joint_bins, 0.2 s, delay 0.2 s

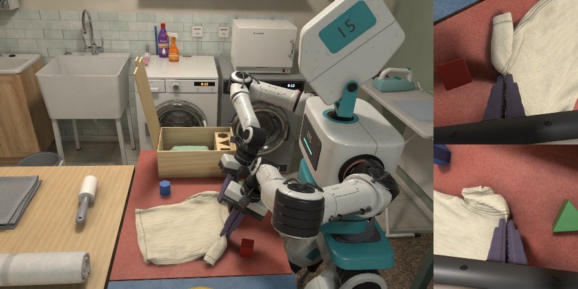R joints 101 22 -103 124 -109 78 -1, 401 -29 24, 37 7 -93, -88 -28 -37, 3. L joints 113 39 -117 136 -109 70 173, 393 134 24, 37 -3 -93, 88 -29 36, 4. Torso joints 315. Base. Camera 446 893 773, -2 -87 -50, -100 0 3

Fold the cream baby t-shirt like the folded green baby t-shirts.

128 127 128 128 127 128 129 1 125 129 131 128 127 130 126 0 128 128 128 128
